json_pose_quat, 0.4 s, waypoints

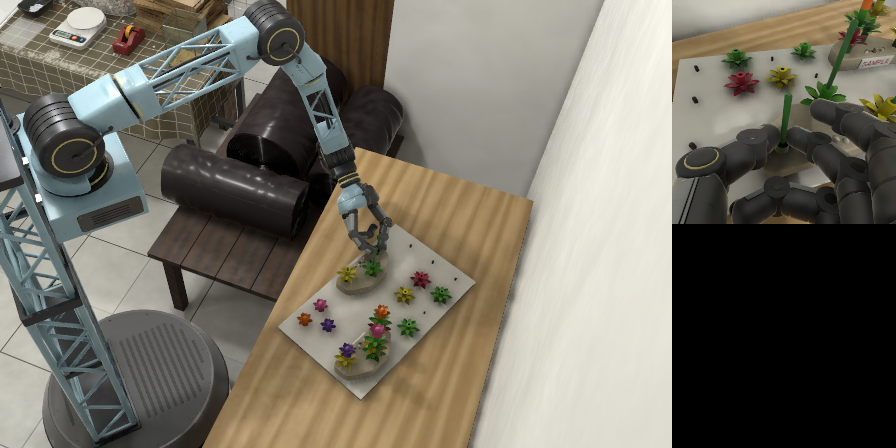R 722 -248 921, 0 -86 -51, -100 -1 3, 4, tips 0 -16 176, 30 32 178, 0 11 179, -30 -25 119. Base. Camera 29 -1176 2470, 32 53 -79, 88 -47 4
{"arm": {"position": [0.722, -0.248, 0.921], "rotation": [0.356, 0.623, -0.605, 0.346], "gripper": 0.004, "thumb": [0.000, -0.016, 0.176], "index": [0.030, 0.032, 0.178], "middle": [0.000, 0.011, 0.179], "ring": [-0.030, -0.025, 0.119]}, "base": [0.000, 0.000, 0.000]}

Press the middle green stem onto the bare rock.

{"arm": {"position": [0.722, -0.248, 0.922], "rotation": [0.357, 0.623, -0.605, 0.345], "gripper": 0.010, "thumb": [0.000, -0.019, 0.176], "index": [0.030, 0.033, 0.179], "middle": [0.000, 0.014, 0.178], "ring": [-0.030, -0.025, 0.120]}}
